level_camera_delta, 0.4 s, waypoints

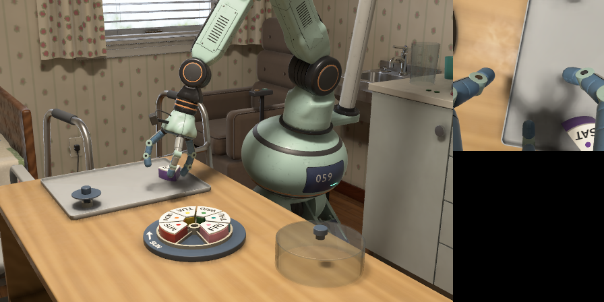R -151 479 1400, -29 93 -21, -24 14 96, 92, tips 0 -54 147, 47 27 147, -46 27 147. Base. Camera 556, 0 30 96, 100 0 0

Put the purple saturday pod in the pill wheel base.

R491520624527478471500t500499500i500500500m500500500 B500500500
